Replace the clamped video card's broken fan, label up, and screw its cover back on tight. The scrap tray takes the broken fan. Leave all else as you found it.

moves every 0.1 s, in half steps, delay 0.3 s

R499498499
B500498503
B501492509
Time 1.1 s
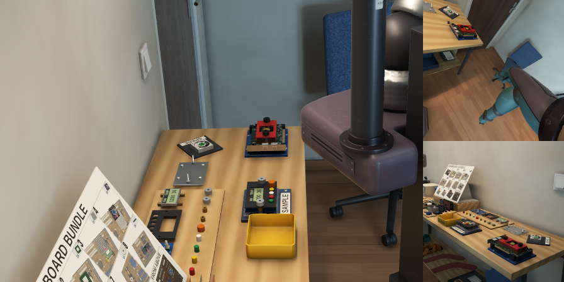C526 R624672642500600500462500592096t515488623i521606624m504606625r487607622l472604602e628539584

B503484519
B505476528
B507468537
B509461546
B510455554
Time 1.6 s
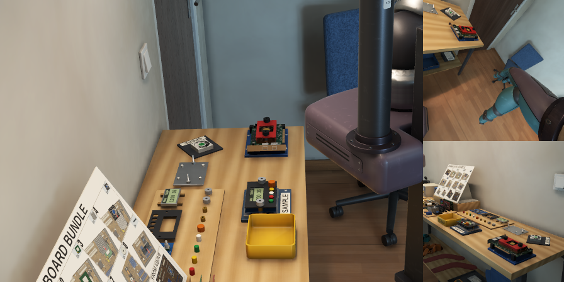C526 R623671645500600500458500591096t515488623i521606624m504606625r487607622l472604602e629539587

B512450560
B513445566
B515441571
B516438576
B516435579
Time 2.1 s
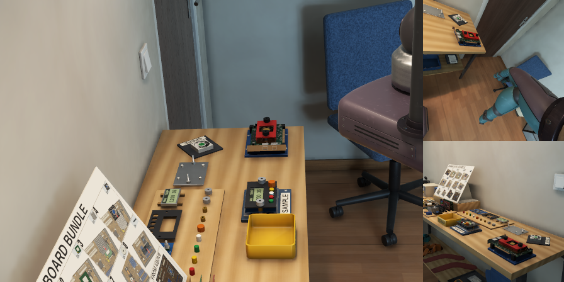C526 R620671666500600500441500581096t515488623i521606624m504606625r487607622l472604602e637539608

B517433581
B517433581
B517433581
R498500499 B517434579
B516436577
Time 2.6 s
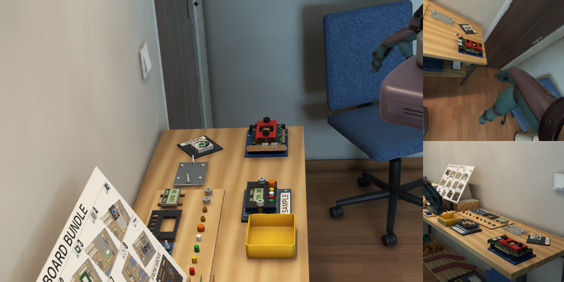C526 R608671695500600500420500561096t515488623i521606624m504606625r487607622l472604602e640539643

B515440573
B514444568
B513448562
B511453556
B509460549
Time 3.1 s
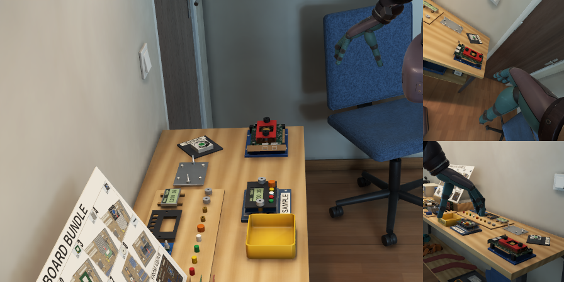C526 R588672719500600500406500535096t515488623i521606624m504606625r487607622l472604602e634539679

B507467541
B505473532
B503481523
B502489514
hold
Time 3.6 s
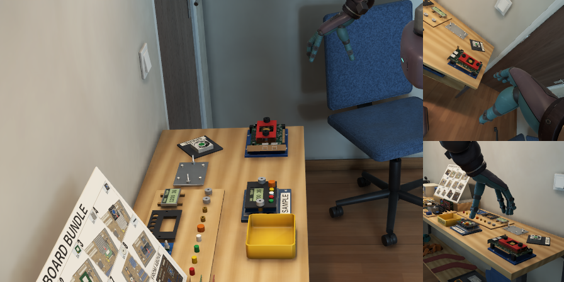C526 R571672730500600500401500517096t515488623i521606624m504606625r487607622l472604602e623539701

hold
hold
hold
hold
hold
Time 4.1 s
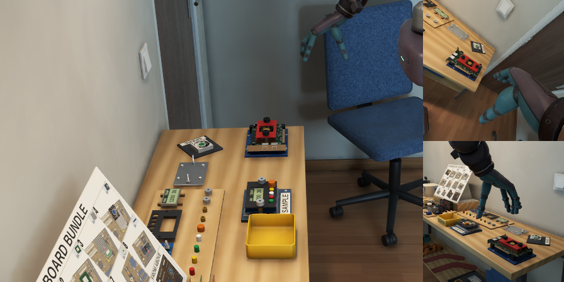C526 R568671732500600500401500514096t515488623i521606624m504606625r487607622l472604602e620539706

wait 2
R500498498
Re498500491
Re496502483
Re494506474
Re492508465
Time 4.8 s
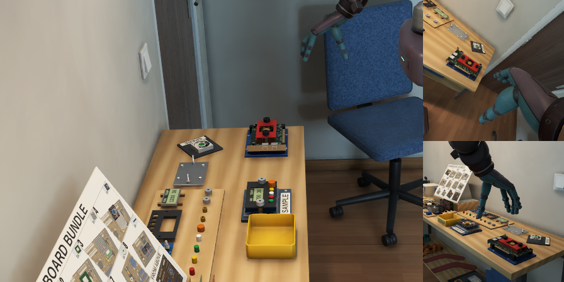C526 R568671732500600500401500514096t515488623i521606624m504606625r487607622l472604602e620539706

R500496498e491510461
Re490512456
Re492516455
Re492518455
Re494520457
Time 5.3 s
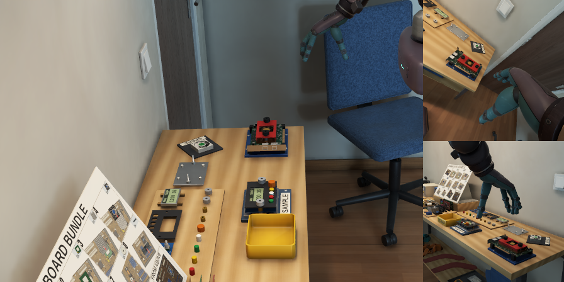C526 R568671732500600500401500514096t515488623i521606624m504606625r487607622l472604602e619541701

R502500499e495518462
Re497516470
Re499514477
hold
R500500498
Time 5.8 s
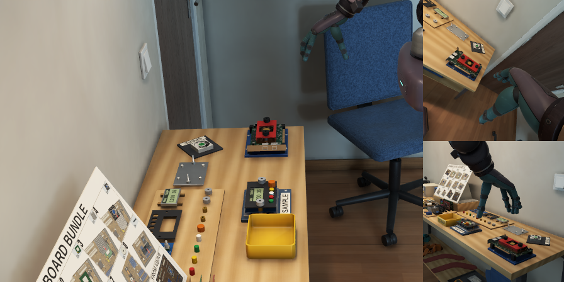C526 R568671732500600500401500514096t515488623i521606624m504606625r487607622l472604602e617544692

hold
hold
hold
Ri501500500r500492501l500499501
Ri502500500m501500500r500462496l502480507
Rm502500500r502437471l505448498
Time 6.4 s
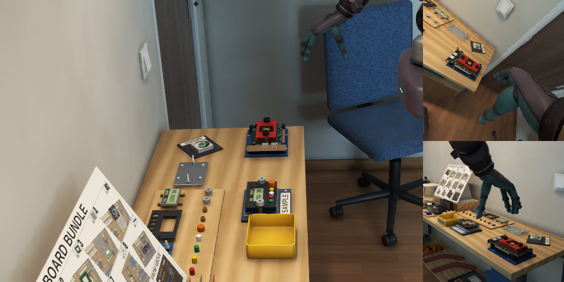C526 R568671732500600500401500514096t515488623i521606624m504606625r487607622l472604602e617546689

Ri502500500m502500500r502447450l507438471
Rr502474452l505459452
Rr501496473l502486462
Rl500500483
Rl500501496
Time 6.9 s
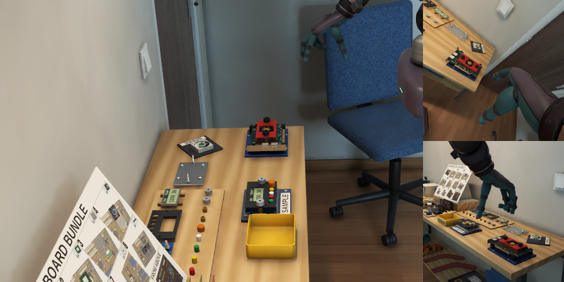C526 R568671732500600500401500514096t515488623i524605624m506606625r489541583l478542589e617546689

R499500498500506500500t500511501i500485501m500488500r500500499l501501498
R495500495500518500500t500512501r500500499
R490500491500532500500t500514501i500488500m500488500
R488498491500542500500t500512500i500489500m500488500l500500499
R486498490500546500500t500513500i500488500m500488500e512492484
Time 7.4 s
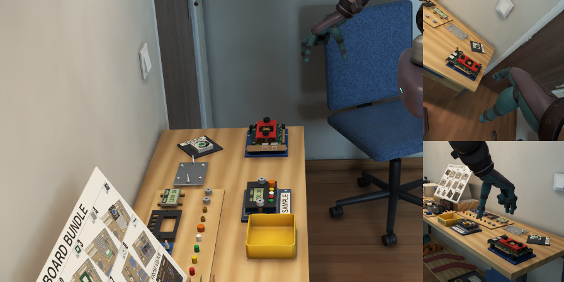C526 R568671732500600500401500515089t515494624i524596626m506600625r490540567l479539561e617546689

R484498488502548500500t500512500i500488500m500488500
R487500487500548500500t500511500i500488500m500488500e496492481
R485500484500550500500t500510500i500489500m500488500e457488465
R483502484498550500500t500509500i500494500m500489500e422486448
R481500485500550498500t500508500i500496500m500495500e404488436
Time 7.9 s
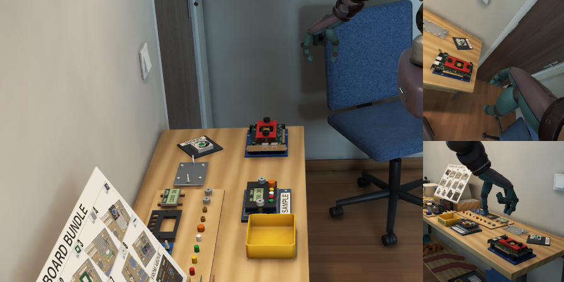C526 R565671730500600500410499544051t515513624i524578626m506581625r490540566l479539560e618544686

R481498487500552498500t500503500m500496500
R481496487502552500500t500499500m500499500
R479496487502552500500t500506499i499496499m500495499r500500499l500500499
R477498484502552500500t500502500i500499500m500499500r500500499l501500500
R474498481500550500500i500501500r500500501l501500500
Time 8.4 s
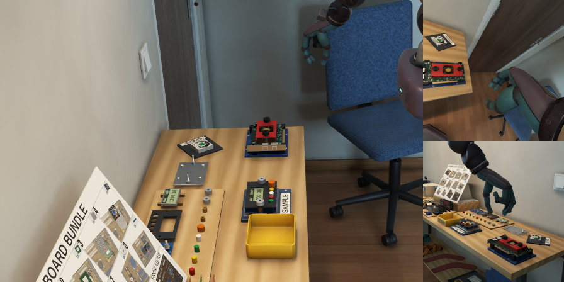C526 R561672727501600499432501573029t515524625i524568626m506569626r490540566l479539560e605542676

R472498481500550500500r500500501l500500501
R470498480500550500500i500501500
R470498480502550500500
R464498477502556500500
R456496471502572500500e400594342
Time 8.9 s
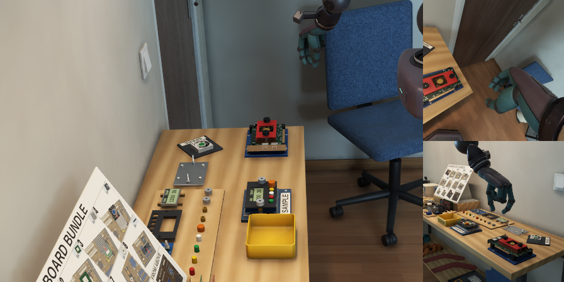C526 R556672724500600499463501593027t515526624i524568625m506567625r490540566l479539560e585544658

R445496464502586500500
R434496457502600499500
R424498451502616499500
R417508445500630500500
R415524444500638500500
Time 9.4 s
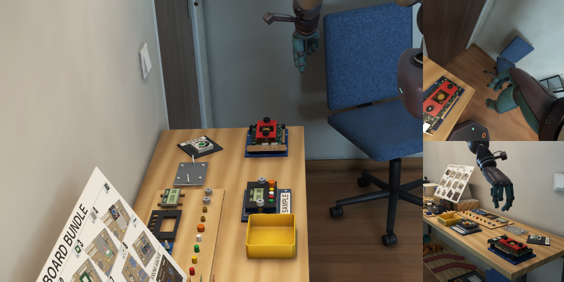C526 R547672718500600499512501599027t515526625i524568625m506567625r490540566l478539560e565559629

R421548446500644500500
R431574454499646498500
R443594462497642497500
R456608471496630499500
R468610478496610499500
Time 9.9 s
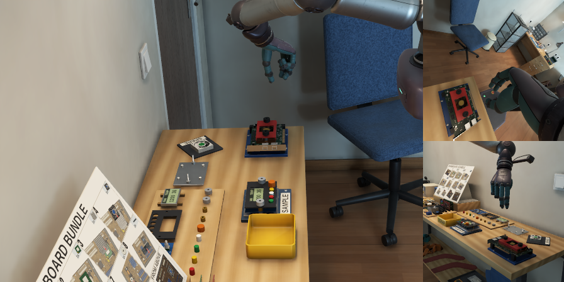C526 R529676707499600501588501548027t515526625i524568625m506567625r490540566l478539560e548590616

R481602485496580501500
R490588491496550501500
R497564497
R502542500
R502520500500504502500
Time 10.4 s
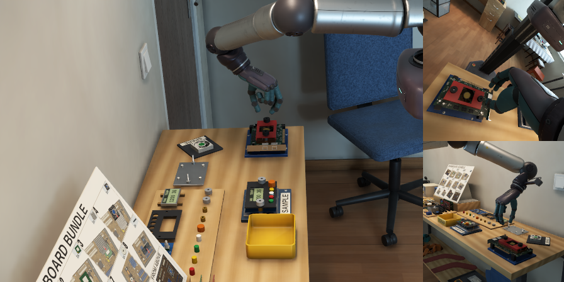C526 R521697701501600501596499471027t515526625i524568625m506567625r490540566l478539560e538610638

R503508503
hold
hold
hold
hold
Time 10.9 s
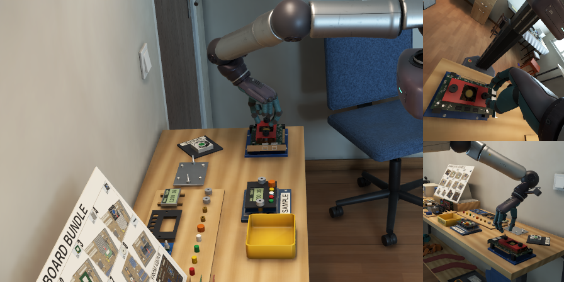C526 R520705701500600500593500463027t515526625i524568625m506567625r490540566l478539560e537614643

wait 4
R504498501
hold
hold
hold
R502506500
R502516500
R500532500
R500540500t500506500i500495500m500495500
R500540500e498534508
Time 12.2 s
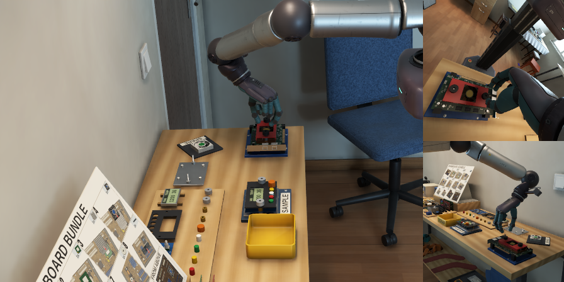C526 R520705701500600500593500463027t515526625i524568625m506567625r490540566l478539560e537614643

R502532500i500495500m500495500
Rt500505500i500494500m500495500
Rt500502499i500498499m500498499
Rt501511497i499496499m500495498r500500498l500500498
Rt502520493i498492497m500492496r500500497l501500497
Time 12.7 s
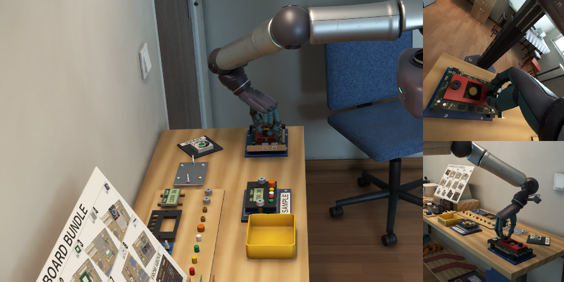C526 R520712701500600500593500463016t515531625i524563626m506562626r490540566l478539560e537620644

Rt502524490i498489496m500489495r500500497
Rr500500497l501501497
R504500499500488500500t502523491i498488496m499489495r500500497
R504498499500464500500r500500497l501500498
R504498499500432500500r500500497l500500498
R502500499500398500500t502524491l500500498
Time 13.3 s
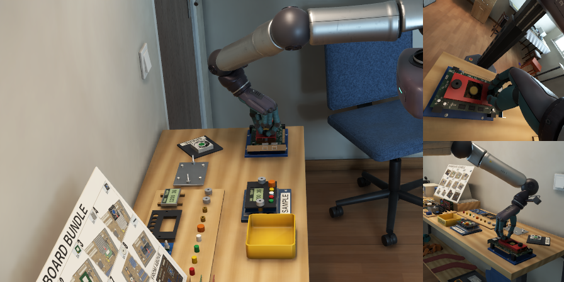C526 R520713701500600500593500463010t516535624i523560625m506560625r490540563l479539557e537620644

R502500499500372500500r500501497l500500498
R502498499500354500500e527488363
R504498499500346500500l500501498
R504498499502342499500
R504498499502344499500r499501499
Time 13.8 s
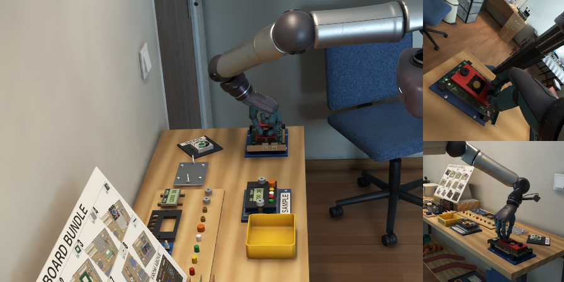C526 R520713701499600500599501513010t516534624i523559625m505559624r490540559l479540553e538619631

R504498499502348499500
R506500499502354499500
R508500502502356499500t501524491m500491496r500501499l500501499
R508500502502358500500e501352690
R506500501502358500500
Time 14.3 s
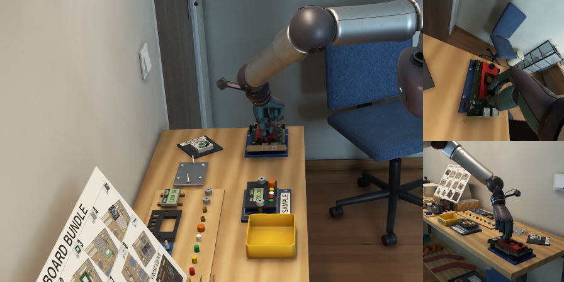C526 R520713701500600499534501594010t516534624i523560625m505559624r490541557l478541552e545609610

R504498499500360502500t500524490m501493497r500501499
R503498497497366503500
R502498499497372503500t499522491i498489496m500494497r500501500e547468697
R502498499497376503500
R502498499497380503500
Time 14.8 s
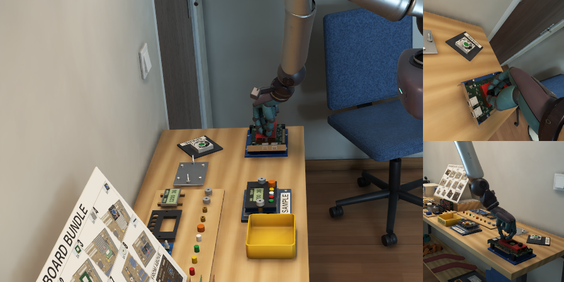C526 R521713701502600501438501578009t517534624i523560625m505557624r490542556l478542551e546582644

R501498502497384503500m500491496e537510604
R500498502500380502500e508530553
R502498500500370502500t501523491i498488496
R502498500498358500500e475556510
R502500500499350498500
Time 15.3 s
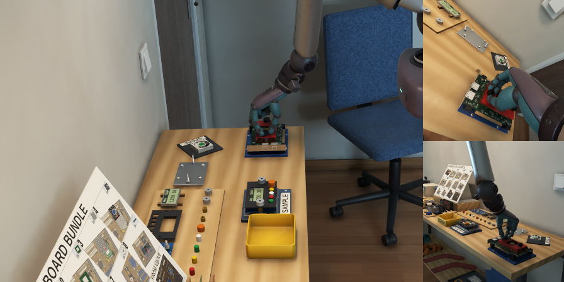C526 R521713701500600501400500502010t514535624i523560625m505559625r490543556l478542551e556578678

R502500500499346498500t502523491i499490496
R502500500500344498500
R502498500500344498500t502522492i498491497m500493497
R502498500500342498500t502521492
R502498499500342498500
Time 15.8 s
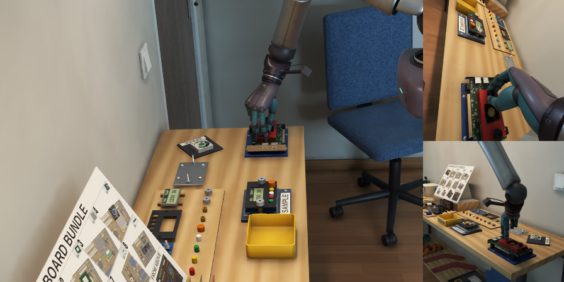C526 R520713701499600500444500417010t514534624i524559625m506558624r490543556l478542551e551589680

R502500499500342498500
R502500499500344498500e457556391
R502500499500344498500e455564347
R503500497500342498500t503520493e464566310
R501500496500342498500e484562294
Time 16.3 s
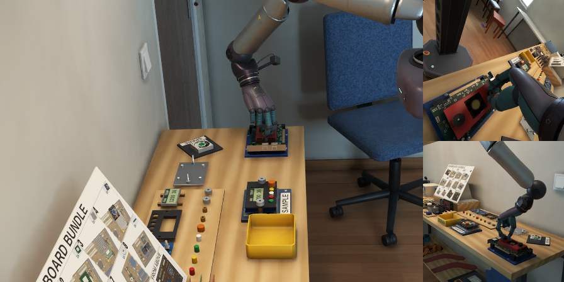C526 R520713701499600500551501414010t514534624i524559625m506559625r490543556l478542551e544602672

R503500497500342498500e505554295
R502498499502342499500e522542308
R502498499502342499500i498492497m500494498e540528318
R502498499502342499500
R504498499502344499500
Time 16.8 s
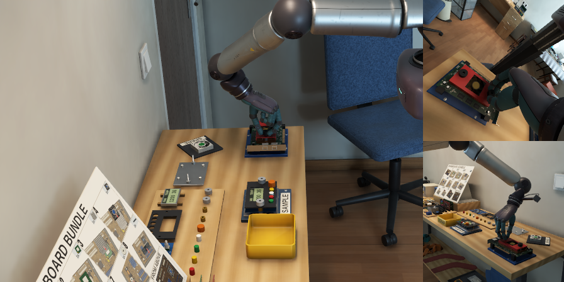C526 R520713701499600499600501509010t515534624i524559625m506558624r490543556l478542551e538613637

R504498499502350499500i498490496
R506500501502360500500t501513496i499493498m500495498
R504500499502384500500t500503499i500498499m500499499
R504498499502418500500t500498500i500502500m500502500
R504500501502474500500t499497500i500504500m500504500e501488504
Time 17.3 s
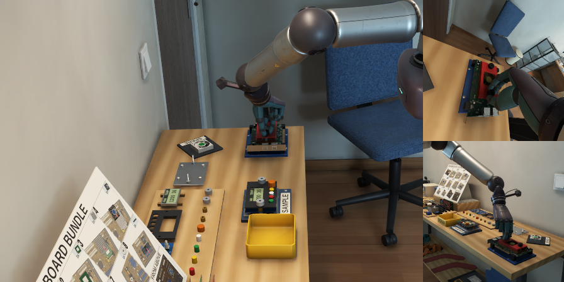C526 R520713700500600499536501593010t515535624i523560625m506559625r490543556l478542551e545610610

R502500500502528500500t499493500i500507500m500509500r500499501l500499501e506568442
R500500500502578500500t499492500i500508500m500509500r500500503
R497498497501610502500i500505500r500498506l500499504
R496496499502632500500t500497500i500501500m501502500r500499503l501499503e494622484
R498496500500644500500r500497504l501499506
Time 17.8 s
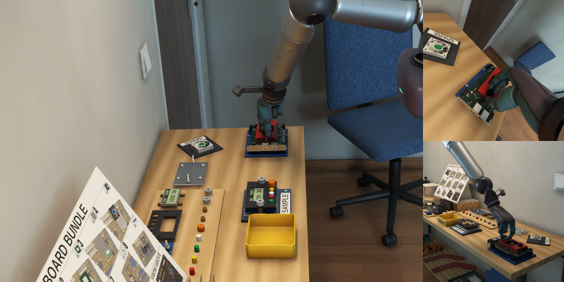C526 R521713701501600499491501600019t515530624i524565625m506563625r490543556l478541551e546599614

R501498504500652498500r500498504
R503498505500656498500l500499504
R503498505500658498500l500500502
R505496505498656500500r500501502
R505496505498656500500
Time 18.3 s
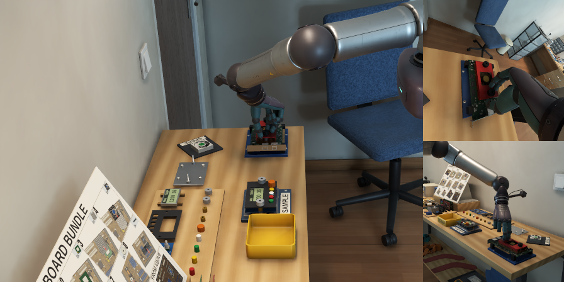C526 R520713700499600500573501568030t515524624i524569625m506569625r490540563l479540557e544622612

R505496505498656500500
R503496505498658500500
R503496505498658501500
R503496505497658503500
R503496505497658503500
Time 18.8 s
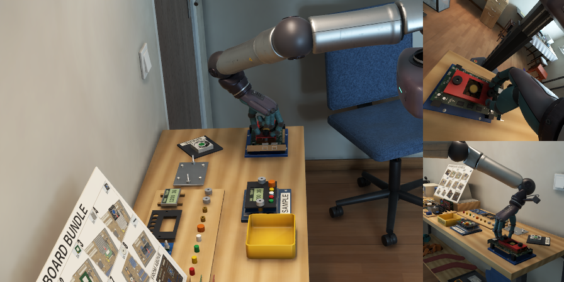C526 R520713700500600501593501463030t515524624i524569625m507569625r490540566l478539559e537624641

R503496503498658501500
R501496502498656501500
R502496500500656502500e507438498
R504498501500656500500
R504498499500656500500
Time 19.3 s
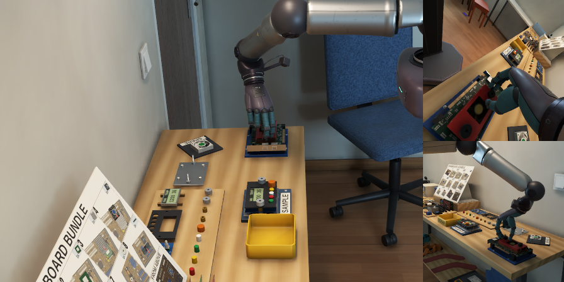C526 R521713701500600501506500400030t515524624i524569625m507569625r490540566l478539559e538616657

R504498499500656500500e508434449
R504498499500654500500
R504498499500654500500e512442416
R504498499502654500500
R505498497502656500500e519458389
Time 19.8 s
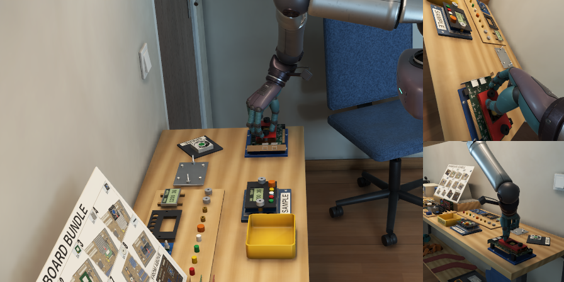C526 R520713701500600500412500452030t515524624i524569625m507569625r490540566l478539559e540602653

R507498498502656500500
R505498497500656500500
R503500497500656500500
R499500494500656500500
R499500494500654498500e501536447
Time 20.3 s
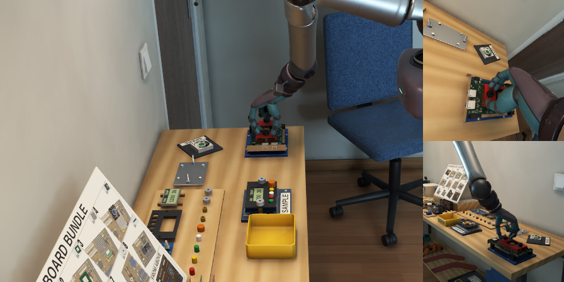C526 R520713701500600500418500558030t515524624i524569625m507569625r490540566l478539559e543591635

R498500493500654498500
R495498497500654498500
R494498499500654500500m500501500
R496498499498654500500t501507499i500497500m500498500r500500499
R498498501498654500500t500504500m500496500r499500500
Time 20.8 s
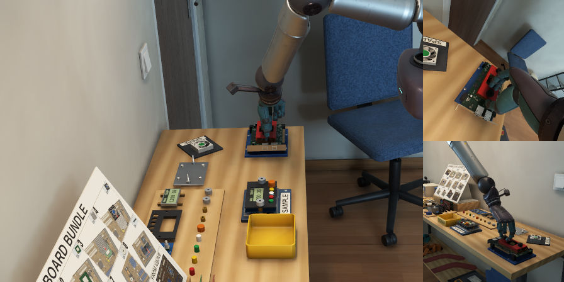C526 R521713701499600500518500598030t515524624i524569625m507569625r490540566l478539559e545594621

R497498503499650498500t501506499m500497500r500500499
R497498503499644498500t500502500i500496500m500497500r500500501
R497498503498622500500t500502500i500495500m500496500
R499498504498594500500t500502501i500495500
R501498504498558500500t500502501i500495500m500496501
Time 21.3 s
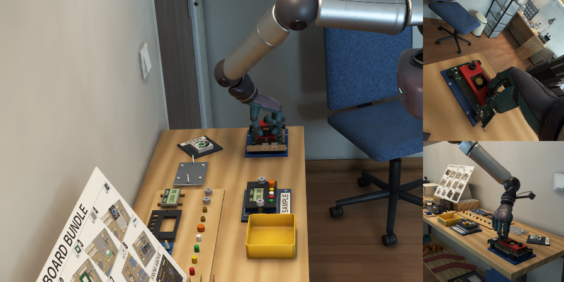C526 R521713700499600501596501527022t515529624i524566625m507566625r490540566l478539559e539606636

Rt500498500m500496500
R501498504t501505498i499498499m500499499r500500499
Rt502513496i499495498m499497498r500500497l501500498
Rt502519494i499493497m499495497
Ri499492497r500500497l501500497
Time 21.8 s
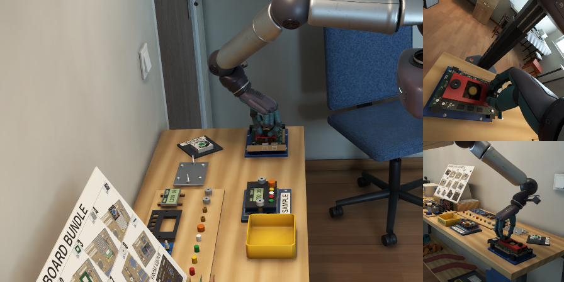C526 R520713700500600500593500464016t514530625i524560626m507561625r490540566l478539559e538610652

Ri498491497m500495498r500500497
R504498501500496500500t503515496r500500497l500500498
R504498501500476500500t503514496r500500497l500500498
R502498500500450502500r500500497l500500498
R502498500500414502500t503517495i499491497l500501498
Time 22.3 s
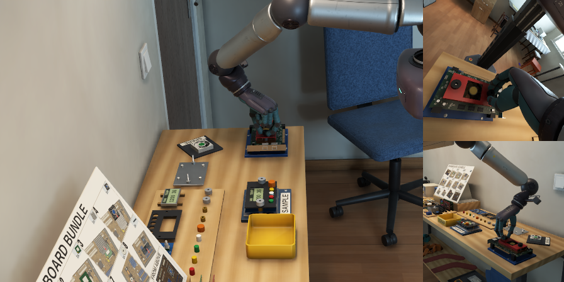C526 R520713701500600500593500464011t514533623i524560625m506559624r490540562l479540556e538610653

R502498500500384500500t503514496i499492498m500497499r500501497l500501498
R502498500502362500500t502512496l500501498
R502498499502352500500l500501498
R502498499500348500500i499492497r500501499
R502498500500346498500t503514495m500496498l500501499
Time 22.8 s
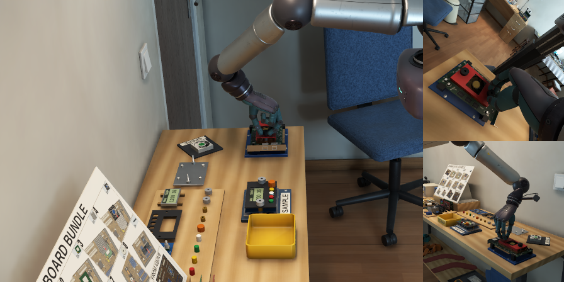C526 R520713701499600500599501514011t514533624i524560625m506559624r490541558l478541553e538608643

R502498500502344499500t503516495i498491496m500495498r499501499
R502498500502344500500t503518494i498490496r499501499
R502498499502344500500m500495498r500502499
R502498499500344502500t502518494
R502498499500344502500r500501500e493476570
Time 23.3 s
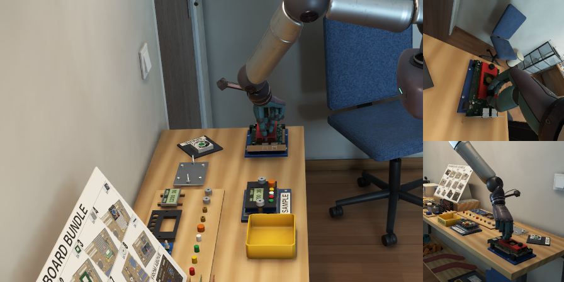C526 R521713701500600500532500595011t515532624i523559625m506558624r490542556l478542551e543597622

R502498499500344502500
R502498499498344501500e481512602
R502498499498344501500
R502498499496344501500e481538611
R504498499496346501500
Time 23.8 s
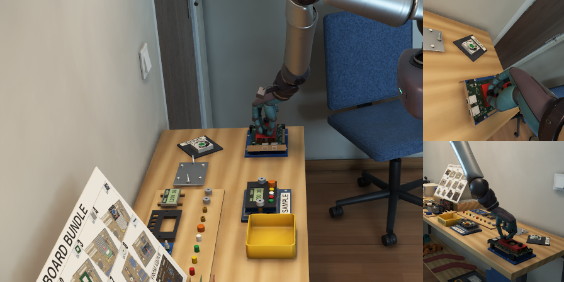C526 R521713701501600501428500569011t515533624i524560625m506558624r490543556l478542551e544590630

R504498499496346501500e487558587
R504498499498346501500
R504498499498344500500
R504498499498344500500
R504498499499344498500e491572527
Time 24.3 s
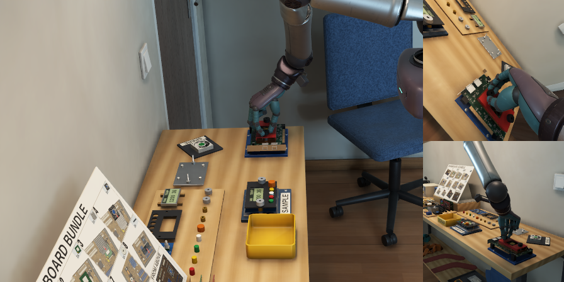C526 R520713701500600501406500465011t515533624i524560625m506558624r490543556l478542551e541597651

R504498501499346498500
R504498501499346498500
R504498501499346498500
R504498501500346500500
R504498501500346500500
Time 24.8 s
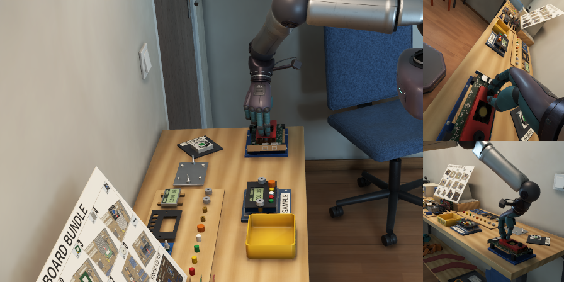C526 R520713701499600501492501400011t515533624i524560625m506558624r490543556l478542551e539611659

R502498499500346500500t502511497i499492498m500497498
R502498500500344498500m500496498
R502498500500344498500m500497499
R502498500500344498500
R502498500500344498500
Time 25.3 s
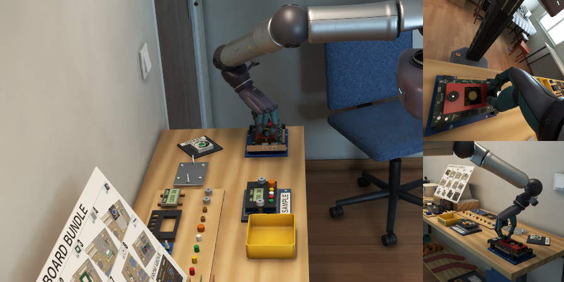C526 R520713701499600500586501449011t514533624i524560625m506559624r490543556l478542551e537620649

R502498499502344500500
R502498499502344500500t502513496m499496498
R502498499502346500500t502514496i498491497m499495498
R502498500502350499500t503516495i498490496m500494497
R502500500502358499500t502514496i498491497m500495498
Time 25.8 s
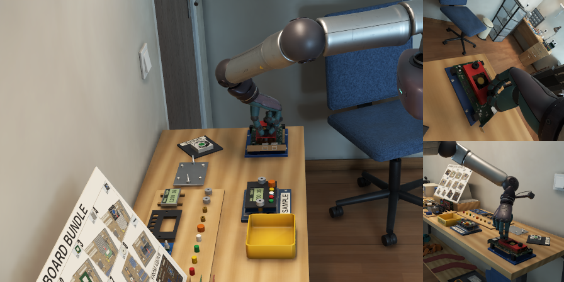C526 R520713701499600499583501556012t514533624i524560625m506559624r490543556l478542551e541620620

R502500499502378499500t501505499i500497499m500498499
R502498499502406500500t500499500i500501500m500501500
R502498499501460502500t499497500i500503500m500504500
R502500499500514502500t499495500i500504500m500505500
R500500500500568502500t500493500i500508500m500508501r500500503l500499501
